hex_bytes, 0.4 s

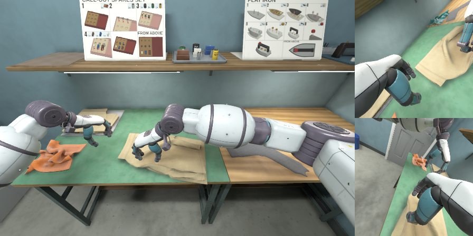R -130 507 375, 0 100 0, -98 0 21, 57, tips 21 21 153, 30 97 154, 6 99 154. L -381 487 471, 0 100 0, -44 0 -90, 54, tips 22 -23 153, 30 -96 154, 6 -99 155. Base. Head 0 37. Camera 1402, 0 60 80, 100 0 0

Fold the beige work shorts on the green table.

72BA1383C7F580077A7FF8018017FA8007F780180080080083264A88881280BAEE7E57FB8087FB8008038018017FE801800800800800800
